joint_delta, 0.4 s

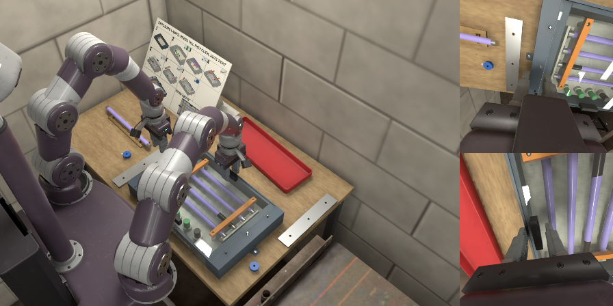R joints -24 47 22 67 0 44 -67, 511 7 70, 0 0 -100, -100 -2 0, 35. L joints 5 14 28 111 1 27 -5, 387 216 134, 0 -1 -100, 2 -100 1, 27. Torso joints 769. Base. Camera -128 -682 1241, 45 48 -75, 73 -68 -1

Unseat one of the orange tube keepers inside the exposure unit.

R500501501500500498500472 B500500500
